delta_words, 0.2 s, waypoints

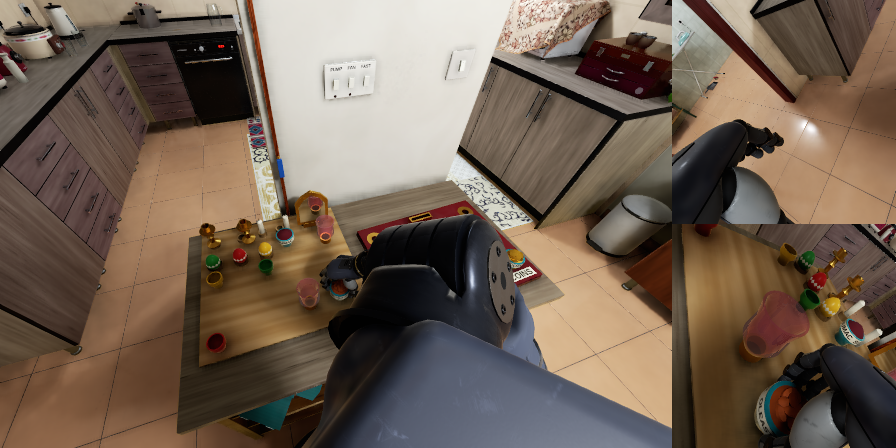R 9 681 381, 0 100 0, -92 0 40, 53, tips 15 13 125, 21 80 125, 4 81 126, -13 76 122, -28 77 110. L -469 428 -211, 0 100 0, 96 0 -29, 96, tips 15 12 123, 21 -106 124, 4 -106 125, -13 -107 122, -28 -104 102. Base. Head -61 47. Camera 725, 0 73 68, 100 0 0

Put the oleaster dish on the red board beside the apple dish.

R up 3 away 1 close 16t501517498i500491499m501494499r500498500l500500500 L right 0 tipaway 0 B500500501
